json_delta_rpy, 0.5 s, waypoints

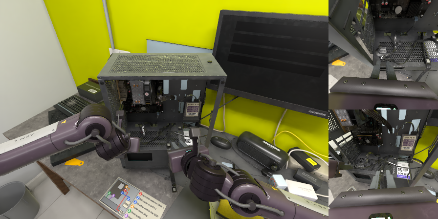R 502 -47 246, 85 23 -47, 26 -97 0, 16. L 549 137 198, 65 2 -76, -6 -100 -7, 16. Base. Head 0 38. Camera 142 -1 681, 79 0 -62, 0 -100 0

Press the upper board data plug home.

{"right": {"position": {"x": -0.5, "y": 0.8, "z": 0.3}}, "left": {"position": {"x": 11.6, "y": 4.6, "z": -26.3}, "rotation": {"roll": -4.2, "pitch": -10.0, "yaw": -3.3}}, "base": {"forward": -0.1, "left": -0.1, "turn_left": 0.0}}
